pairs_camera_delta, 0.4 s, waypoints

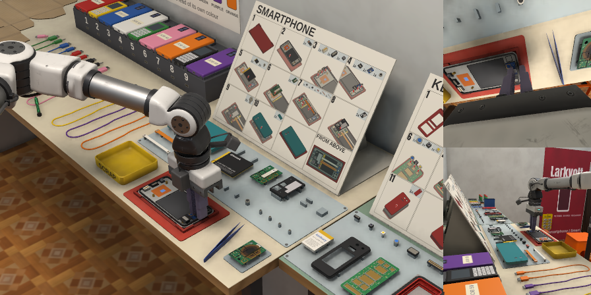R -46 124 1471, 6 82 57, 64 40 -65, 12. Camera 949, -5 -83 -56

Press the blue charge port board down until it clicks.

position x=+3 y=+11 z=+4 rotation rx=-0.8 ry=-0.2 rz=+0.3
